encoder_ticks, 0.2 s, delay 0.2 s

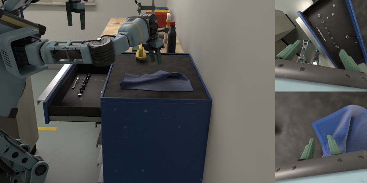R joints 126 64 -83 77 84 -88 18, 595 -502 200, 30 -3 -95, -8 -100 1, 36. L joints 152 0 -91 76 -56 97 -102, 426 -69 327, 0 0 -100, 0 -100 0, 110. Torso joints 398. Camera -463 -1467 654, 64 66 -40, 72 -69 1
3479,2772,1101,2927,3009,1045,2249,36,3780,2048,1012,2914,1412,3151,888,110,398

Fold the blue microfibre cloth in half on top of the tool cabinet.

3467,2658,1104,2747,2998,1106,2037,36,3780,2048,1012,2915,1413,3151,889,110,398
